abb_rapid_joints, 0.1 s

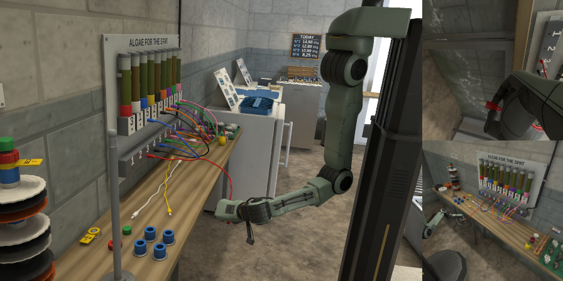R joints -40 -14 98 -63 -86 31, 413 2 685, -1 -79 -61, 100 -5 5, 0, tips 22 41 128, 25 67 130, 8 54 76, -13 51 67. Torso joints 593. Camera 252 1183 1400, 20 -93 -31, -97 -23 5
MoveAbsJ [-40.3,-13.6,98.3,-63.1,-86.4,31.5], vmax, fine, tool0;
g_MoveTo 0.4;
Set_thumb [22.0,41.1,127.7];
Set_index [24.6,66.8,130.4];
Set_middle [8.3,54.3,76.1];
Set_ring [-13.4,51.0,67.3];
Set_torso [592.6];

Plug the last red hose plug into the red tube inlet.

MoveAbsJ [-40.7,-12.7,106.9,-58.4,-90.3,31.4], vmax, fine, tool0;
g_MoveTo 0.0;
Set_thumb [23.9,53.5,122.6];
Set_index [26.7,54.8,124.1];
Set_middle [8.3,54.4,76.2];
Set_ring [-13.4,51.0,67.2];
